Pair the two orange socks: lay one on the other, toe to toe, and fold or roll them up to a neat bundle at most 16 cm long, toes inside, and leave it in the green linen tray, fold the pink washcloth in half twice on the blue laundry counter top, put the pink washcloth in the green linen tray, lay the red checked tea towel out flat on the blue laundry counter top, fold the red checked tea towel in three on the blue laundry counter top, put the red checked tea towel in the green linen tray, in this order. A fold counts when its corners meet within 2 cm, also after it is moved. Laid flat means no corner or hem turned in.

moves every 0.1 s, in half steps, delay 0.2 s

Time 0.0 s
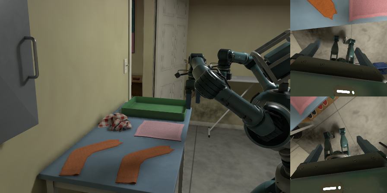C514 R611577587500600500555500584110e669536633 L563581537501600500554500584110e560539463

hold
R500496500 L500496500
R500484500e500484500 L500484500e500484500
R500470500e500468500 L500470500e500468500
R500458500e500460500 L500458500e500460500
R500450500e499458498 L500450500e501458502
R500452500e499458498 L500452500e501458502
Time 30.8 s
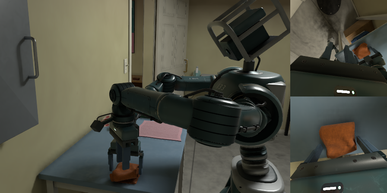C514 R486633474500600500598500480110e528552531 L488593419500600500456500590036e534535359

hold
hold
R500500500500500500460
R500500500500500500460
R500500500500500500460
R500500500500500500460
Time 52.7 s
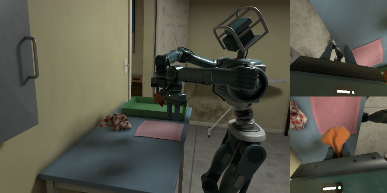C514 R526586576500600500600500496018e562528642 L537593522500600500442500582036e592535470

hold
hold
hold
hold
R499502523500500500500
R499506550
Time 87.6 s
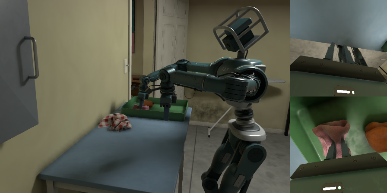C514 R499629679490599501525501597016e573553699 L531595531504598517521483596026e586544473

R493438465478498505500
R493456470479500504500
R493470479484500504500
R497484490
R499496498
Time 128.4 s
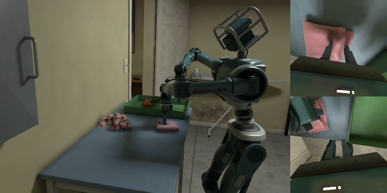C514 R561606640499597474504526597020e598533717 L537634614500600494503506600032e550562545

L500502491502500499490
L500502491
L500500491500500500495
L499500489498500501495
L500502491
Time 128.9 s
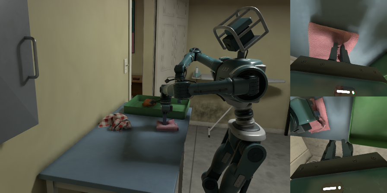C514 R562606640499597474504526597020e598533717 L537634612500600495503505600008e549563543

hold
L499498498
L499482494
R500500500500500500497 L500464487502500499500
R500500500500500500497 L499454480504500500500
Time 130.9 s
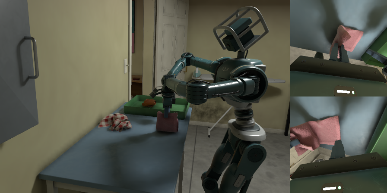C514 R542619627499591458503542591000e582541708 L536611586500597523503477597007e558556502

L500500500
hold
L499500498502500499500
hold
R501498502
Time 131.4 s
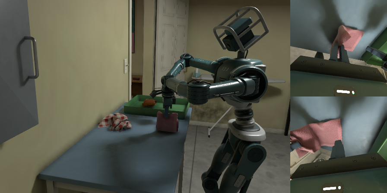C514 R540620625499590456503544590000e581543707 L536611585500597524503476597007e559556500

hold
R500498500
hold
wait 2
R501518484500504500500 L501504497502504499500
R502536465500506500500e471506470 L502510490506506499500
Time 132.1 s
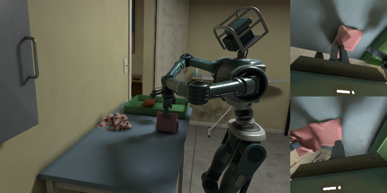C514 R540620626499590457503544590000e581543707 L536611585501597524503476597007e559556500

R502550452500508500500e464506460 L502516483509508500500
R502558452500510500500 L501518481511510499500
R502554470 L500516482509506500500
R501540488 L500516482506502499500
R500522500 L499522476506500499500e520506474
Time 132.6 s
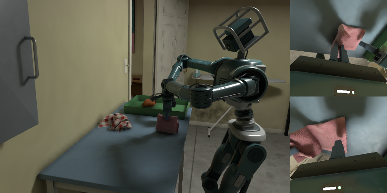C514 R540630616496590457509543590000e574545699 L537614582503595530509470595007e562559495

R500508500 L497528468509500500500
L495534460509500500500
L495536460508500498500
L495536464508500498500
L495534469506500499500
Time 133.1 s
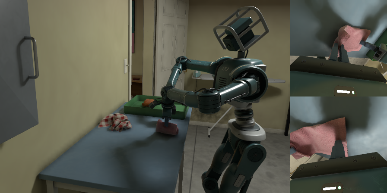C514 R540635615495590457509544589000e572548697 L536621574503593537509463592007e568562487

L496532475506500499500
L498530479504500500500
L497524481503500501500
L498518483
L498512483
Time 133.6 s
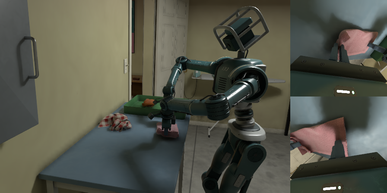C514 R540635615495590457509544589000e572548697 L535630566504590543509457590007e575566482

L497508486
L497504490
hold
hold
hold
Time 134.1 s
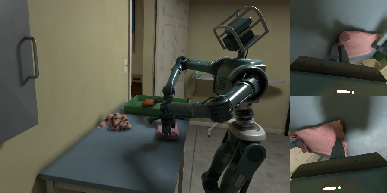C514 R540635614495590456509544589000e572548697 L535633563504590544509456589008e577567480

L499502494488500499505
L499504489476500501512
L497502490472500503500
L497500490472500503510
L497500490472500503500
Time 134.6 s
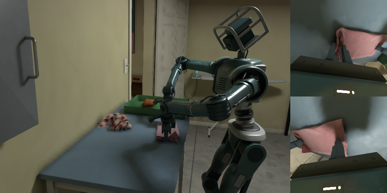C514 R540635614495590456509544589000e572548697 L535634561503594534510466594020e575566481

L498502492472500503500
L499502494479500502500
L499502494487500500500
L499504494489500501500
L499504494489500501500e489490510
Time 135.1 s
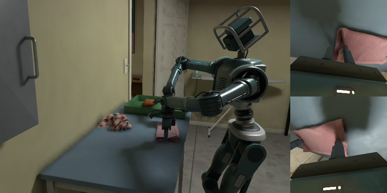C514 R540635614495590456509544589000e572548697 L534634558501599511510489599030e569564487

L497504495489500501500
L497504495488500502500
L499504494488500502500
L499504489488500499500
L499504480491500500500
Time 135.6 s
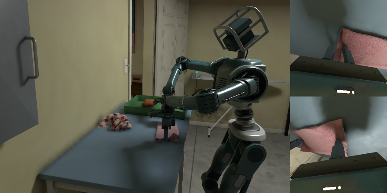C514 R540635614495590456509544589000e572548697 L534635557499600500510500599030e566562490

L497504472491500500500
L497504463493500499500
L494498463496500500507
L497474472503500501500
L497450486509500500507
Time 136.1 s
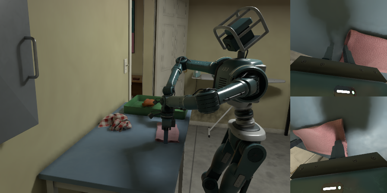C514 R540635614495590456509544589000e572548697 L534635550500600493510507599030e566562490

L500444496509500500500
L500454500508500498500
L499474503
L499492503502500499500
hold
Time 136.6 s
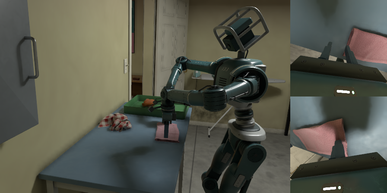C514 R540635614495590456509544589000e572548697 L533623547500600500510500599042e571557484

hold
R502484508508500498500
R502460512516500496500
R497434520521502498500
R493420533527502500500
R480432558527504500500e517440502
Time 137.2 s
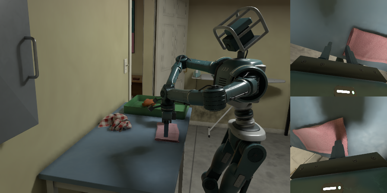C514 R540631616496592461510539592000e572544696 L533623547500600500510500599042e571557483

R468454577522506500500e523458513
R461470590519508501500
R459478594519510501500
R459480594517510502500
R460480591518508504500
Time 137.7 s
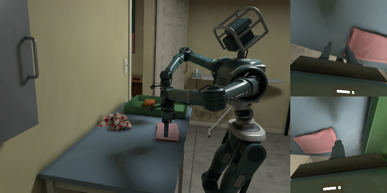C514 R534615633495598483515518597000e577531699 L533623547500600500510500599042e571557483

R460482593518508504500
R461490590515508503500e516512521
R474518579511506503500
R489548565508504503500e509534522
R497562538e501542515
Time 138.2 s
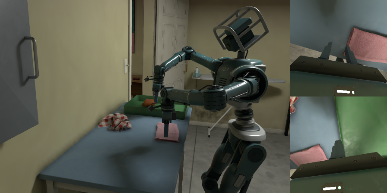C514 R523610659491600499523503597000e582531705 L533623547500600500510500599042e571557483

R498562510e494540505
R498552492e486530494
R496538484e482518487
R493520479e483506484
R494506471
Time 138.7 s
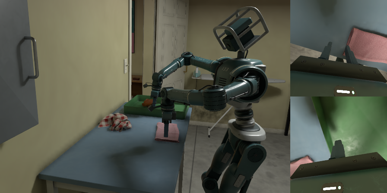C514 R521624667491600503524500597000e582541707 L533623547500600500510500599042e571557483

R493500470
R493500470
R493500470
R492500468
R491500471
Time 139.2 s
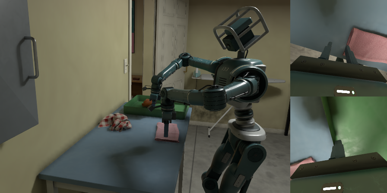C514 R520627660490599503525499597000e577542703 L533623547500600500510500599042e571557484

R493496474 L499500503
R498480492 L505494522
R502458512500500500510 L510486549
R507438530 L510482576496500500500
R510430537500500500518 L509482595494500501500
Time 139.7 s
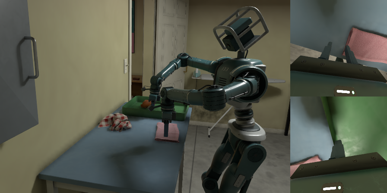C514 R518625654490599503524500597000e574541699 L534623549500600500510500599042e570557485

R516430539e538466530 L508486606494498501500e441490590
R523434540499502498513 L509490608494498501500
R537446541498506496500 L508496606494500501500
R553462540499508494517 L509506608494500501500
R568478539499510494500 L511514607494500501500
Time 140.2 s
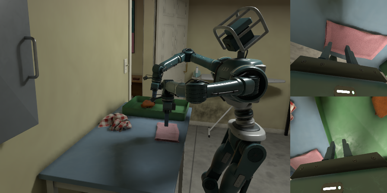C514 R522607663490599503525500597028e584533707 L536619575499600494509506599042e556555506

R577488539498514492518 L512518604496500500500
R579490540498514492500 L511520603496500500500
R578492536498512492511e567510537 L511520598496500500500
R562494528498510492500 L509516581496500502500
R544496520499508494500 L505510558
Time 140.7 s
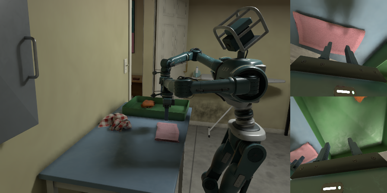C514 R540600674496600501535500594059e601534719 L539622604499599488509512599042e549558537

R523498510 L501506529500500500500
L501502506500500500500
hold
hold
hold
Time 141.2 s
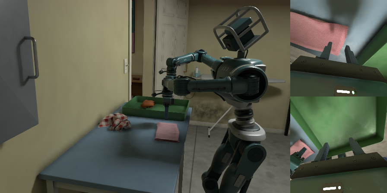C514 R551599679500600501541500591065e610536724 L540625617499599486509514599042e550560551

hold
L498516501
L501532502
L503540501
L501540502
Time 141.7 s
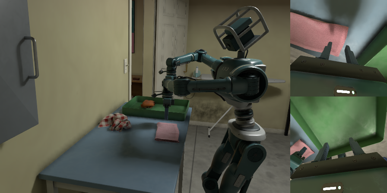C514 R551599679500600501540499591065e610536724 L540627617499599486509514599042e550560551

L501538502
L501532502500500500492
L499518498
L499508494500500500485
L498508488
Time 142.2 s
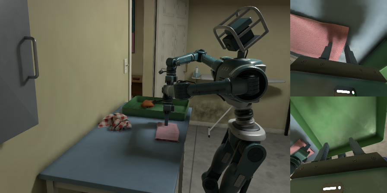C514 R551599679500600501540499591065e610536724 L540636618499599486509514599036e551566553

L499506489500500500490
L499508489
L500508491500500500491
L499510489
L499512489502500499495
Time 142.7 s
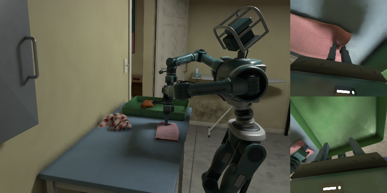C514 R551599679500600501540499591065e610536724 L540636616498599486509514599013e551566551

L500512487
L499514489
L500514491
L500510491
L499498485501500497500
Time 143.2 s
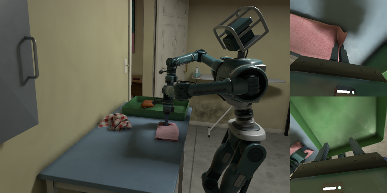C514 R551599679500600501540499591065e610536724 L540636614498599487509513599006e550565549

L498480479504500498500
L497458472508500498500
L499442471511500499500
L499448476509500500500
L498462483506500499500
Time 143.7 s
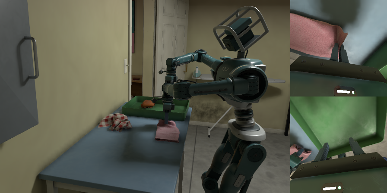C514 R551599679500600501540499591065e610536724 L539630609499600492510508599005e549563542

L500480491504500498500
hold
L500500500
hold
hold
R498504479497498499500 L499490485506500499500
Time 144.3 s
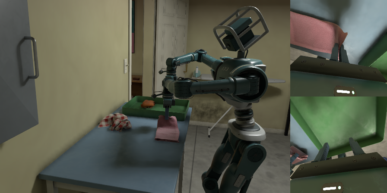C514 R551599679500600501540499591065e610536724 L539623606500600496510504599005e549559534

R494506454496494500500 L497478468513500500500
R488508430496490502500 L495468451520498499500
R485510415496490502500e441478465 L495462442523500497500
R485512406494488501500e435476457 L494468440525500496500
R486512404494486501500 L495480444523500497500
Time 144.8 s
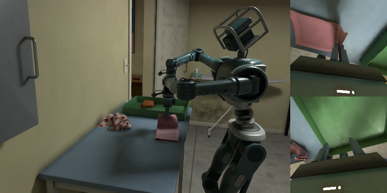C514 R549601667500600498536502593065e604534721 L539617598500600507509493599005e550558523

R486512404494486501500 L496494448523500497500
R484514405494488501500 L496506453523500497500
R484512405494488501500e441492443 L497518456521500498500
R485512406494488501500 L498524461520500499500
R486510413495488503500 L497528463518500500500
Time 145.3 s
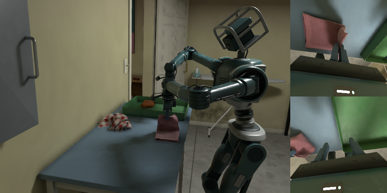C514 R544604641500600493524507597065e585530707 L537615584503596529509470595005e560561498

R488510421495488503500 L495530464517500498500
R488510430495490503500 L496534466517500498500
R489508436495492503500 L497536468515500499500
R491508444496492502500e475500457 L499536471511500499500
R493506456496494500500 L500530478508500498500
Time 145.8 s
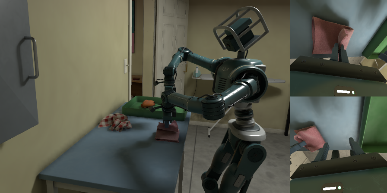C514 R541607618499599488513512598065e572531691 L537623574504589545508455589005e571567485

R494502476 L500518487504500500500
hold
hold
hold
hold
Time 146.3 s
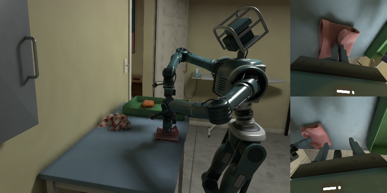C514 R539608610499599486510514599065e568532684 L536628570504587550508450586005e576569481

L498502483
L497506468
R502500499 L498514470
L498520479502500499510
L499512485502500499508
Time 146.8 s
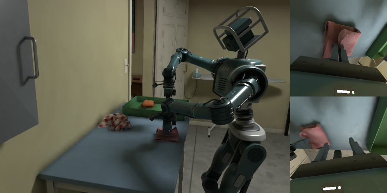C514 R540608610499599486510514599065e568532684 L536629565504587550508450586005e578569479

L500498487500500500519
L500492487
R499500498 L498488488
R499504485503500501500 L497474486
R497508468504500500503 L499458480
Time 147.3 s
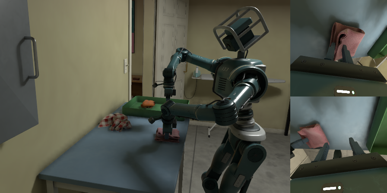C514 R540608610499599486510514599065e568532684 L536630561504587550508450586026e581569477

R494512449504500500500 L499442467497500499500e514468484
R494516437506500499503 L497430454493500499500
R494520433507500501500 L494432440487500500500
R493522429507500501500 L493438429480500501500
R493524431506500499500 L493442422477500503500
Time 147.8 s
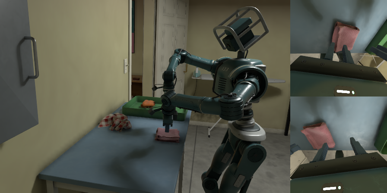C514 R538611598500600491510509599071e563533672 L535615552504588546508453588026e584563473

R494524433506500499504 L492444421474500502500
R495524435507500501500 L492446425476500501500
R494522437507500501500e500516421 L494452429476500501500
R495518451504500500500 L496462441480500501500
R496512466503500501500 L497472459487500500500
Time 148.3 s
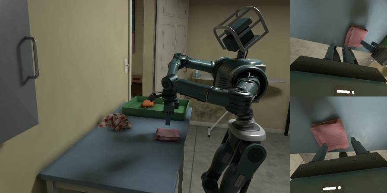C514 R537618579500600498510502599075e559539650 L533600531502597526509474596026e589556470

R498506483 L496486479
hold
L500500500498500501500
hold
hold
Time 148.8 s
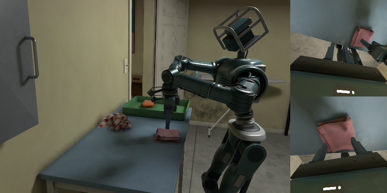C514 R536620573500600500510500600075e560541640 L532595523502598518509482598026e591553469

R505514484500500500484
R510530468502498499462
R515544456504498500500
R515552456503500501471
R510550472
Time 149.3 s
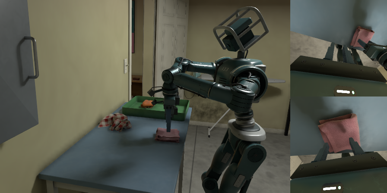C514 R538625568501600501509499600061e560544636 L532595523501599517509483598026e591553469

R503540492500500500500
R500522500
R500508500
hold
hold
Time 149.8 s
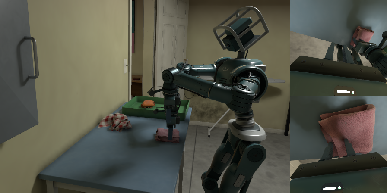C514 R540634563500600502509498600036e562551628 L532595523501599517509483598026e591553469

R499504503500500500490
R501504506500500500490
R500506509500500500490
R500506509500500500490
R500504509500500500490
R502506508498500501491
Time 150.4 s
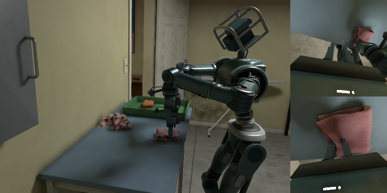C514 R540634564500600503510497600023e561551629 L532595523501599517509483598026e591553469

R502506508
R500506509499500498494
R500506509501500497494
R501506511502500499495
R502506508500500500495
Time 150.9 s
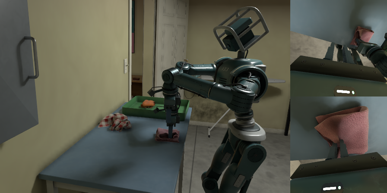C514 R540634566500600502510498600010e561550631 L532595523501599517509483598026e591553469

R500504504500500500495
R501494502
R501484502
R500478500
R499478498
